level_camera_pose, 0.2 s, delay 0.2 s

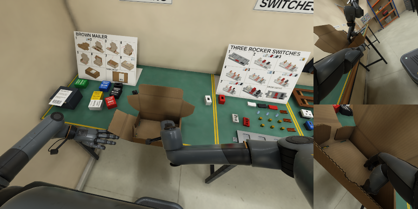R 42 675 333, 3 100 0, -1 0 100, 67, tips 17 5 124, 27 88 125, 6 88 125, -16 88 121. L -288 703 292, 29 96 2, -96 29 -5, 27, tips 58 -103 74, 33 -141 99, 6 -153 102, -22 -143 99. Base. Head 10 52. Camera 1514, 0 79 62, 100 0 0
R510669333503600500499500600067t500500500i500500500m500500500r500500500 L428676323529596502404529495027t500500500i500500500m500500500r500500500 B500500500 E500500

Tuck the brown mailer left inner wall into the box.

R511672333505600496499504600067t500501500i500498501m500502501 L435664325524597499403524502028i500497496m500501500r500497497
